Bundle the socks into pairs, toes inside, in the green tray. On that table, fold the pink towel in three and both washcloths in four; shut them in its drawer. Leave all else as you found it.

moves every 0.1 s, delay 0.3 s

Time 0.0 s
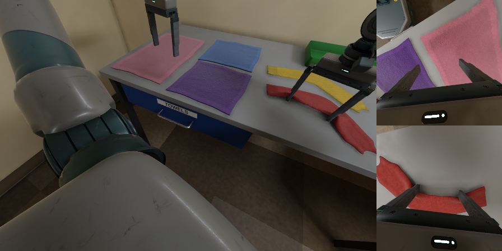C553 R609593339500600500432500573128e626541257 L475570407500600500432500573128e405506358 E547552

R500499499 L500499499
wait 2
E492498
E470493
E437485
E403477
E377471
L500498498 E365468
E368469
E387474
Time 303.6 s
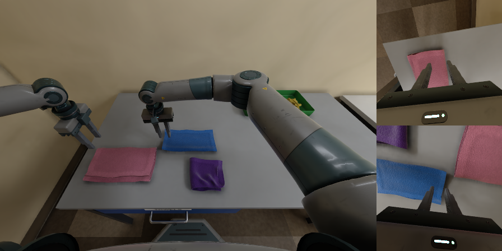C549 R470645358508600500400508501035e547563341 L394632340500600500501500600051e340547276 E500549

R500519502
R500516502
R500513500
R500510500
R501508499
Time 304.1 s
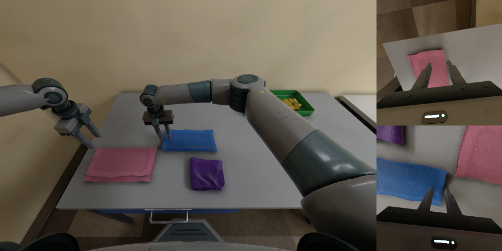C549 R469651359508600500400508501035e545568340 L394632340500600500501500600051e340547276 E500549

R501506499
R501504499
R501503499
hold
hold
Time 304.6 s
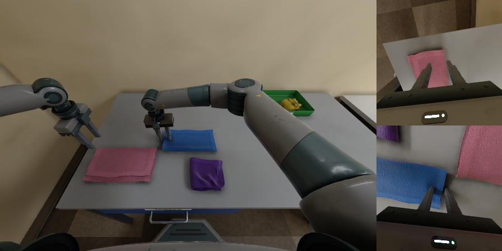C549 R469655360508600500400508501035e545570340 L394631340500600500501500600051e340547276 E500549

R502502499500500500494
R503501499500500499490
R503501499
R504502499500500499495
R504502499500500499500
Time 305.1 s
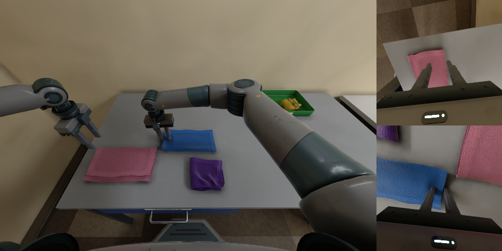C549 R469655360509600500400509501025e544570340 L394632340500600500501500600051e340547276 E500549

R505502499500500498495
R505502499
R505502499500500498495
R506502499500500497500
R505502499500500497494
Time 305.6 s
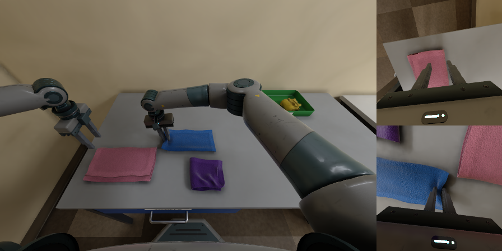C549 R470655360511599500401511501016e544569340 L394632340500600500501500600051e340547276 E500549

R505502499500500497494
R503502499500500499495
R503502499500500499495
hold
hold
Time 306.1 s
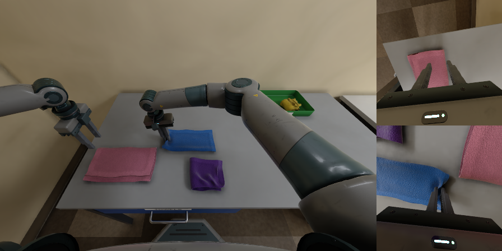C549 R471655360515599500401515501005e542569340 L394632340500600500501500600051e340547276 E500549

R503493499500500504500
R504484499500500508500
R507476499499500511500
R509473499499500511490
R512473499500500511500
